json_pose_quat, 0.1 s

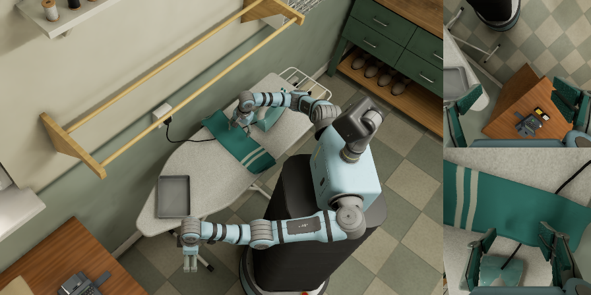R 316 -417 949, 1 -2 -100, 82 -57 2, 78. L 552 212 1056, 0 0 -100, 0 100 0, 120. Camera 568 733 2571, -8 -54 -84, -100 4 7
{"right": {"position": [0.316, -0.417, 0.949], "rotation": [0.009, 0.887, 0.461, -0.001], "gripper": 0.078}, "left": {"position": [0.552, 0.212, 1.056], "rotation": [0.001, 0.000, -1.000, 0.000], "gripper": 0.120}}

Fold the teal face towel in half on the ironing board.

{"right": {"position": [0.297, -0.400, 0.922], "rotation": [0.000, 0.920, 0.391, 0.000]}, "left": {"rotation": [0.000, 0.000, -1.000, 0.000]}}
